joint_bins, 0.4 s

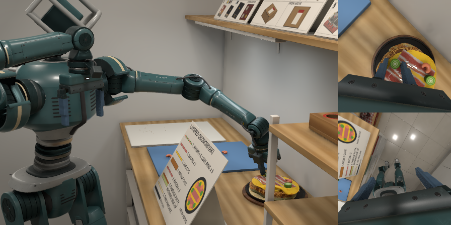R joints 127 43 -92 118 -55 97 -103, 323 -141 398, 0 0 -100, 0 -100 0, 110. L joints 82 50 -109 53 -101 67 -89, 550 539 70, 5 35 -93, 98 -17 -1, 35. Torso joints 486. Base. Camera 1221 -893 711, -60 76 -25, 78 62 0

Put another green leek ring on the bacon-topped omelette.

128 128 128 128 128 128 128 255 133 135 128 137 127 132 131 80 128 128 128 128
